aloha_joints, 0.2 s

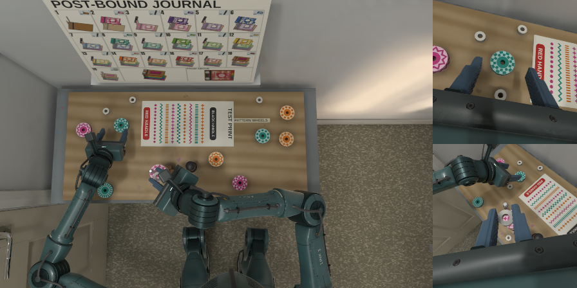R joints 99 -4 -61 85 73 -80 -149, 438 198 330, 38 61 -70, 84 -54 -1, 22. L joints 72 70 -73 98 62 -50 -148, 595 389 97, 72 -4 -70, -5 -100 0, 67. Torso joints 253. Base. Camera 411 47 1185, 13 -1 -99, -1 -100 1
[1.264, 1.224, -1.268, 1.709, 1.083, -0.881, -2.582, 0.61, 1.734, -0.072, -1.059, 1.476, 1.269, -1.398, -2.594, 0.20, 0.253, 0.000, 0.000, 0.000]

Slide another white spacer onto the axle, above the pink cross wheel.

[1.220, 1.107, -1.287, 1.567, 0.995, -0.823, -2.533, 0.61, 1.733, -0.071, -1.059, 1.477, 1.268, -1.398, -2.594, 0.00, 0.253, 0.000, 0.000, 0.000]
